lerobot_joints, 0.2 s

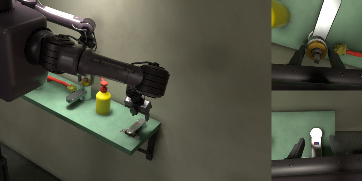R joints 76 71 -108 108 -37 -25 -68, 491 -315 69, 43 3 -90, 7 -100 0, 60. L joints 84 12 -102 72 -76 -2 165, 519 33 103, 0 1 -100, -24 97 0, 57. Torso joints 847. Base. Camera -604 -906 971, 74 42 -53, 55 -83 9
{"right_j1.pos": 76.0, "right_j2.pos": 70.8, "right_j3.pos": -107.8, "right_j4.pos": 107.9, "right_j5.pos": -37.2, "right_j6.pos": -25.2, "right_j7.pos": -68.0, "right_grip.pos": 55, "left_j1.pos": 83.6, "left_j2.pos": 11.7, "left_j3.pos": -101.9, "left_j4.pos": 71.8, "left_j5.pos": -75.6, "left_j6.pos": -2.2, "left_j7.pos": 164.7, "left_grip.pos": 51, "t1.pos": 847.4, "forward.pos": 0.0, "left.pos": 0.0, "turn_left.pos": 0.0}

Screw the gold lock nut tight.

{"right_j1.pos": 75.9, "right_j2.pos": 70.7, "right_j3.pos": -107.9, "right_j4.pos": 107.8, "right_j5.pos": -37.0, "right_j6.pos": -25.2, "right_j7.pos": -68.0, "right_grip.pos": 55, "left_j1.pos": 85.7, "left_j2.pos": 11.3, "left_j3.pos": -105.6, "left_j4.pos": 72.5, "left_j5.pos": -73.0, "left_j6.pos": 0.6, "left_j7.pos": 147.6, "left_grip.pos": 32, "t1.pos": 848.3, "forward.pos": -0.2, "left.pos": 0.0, "turn_left.pos": 0.0}
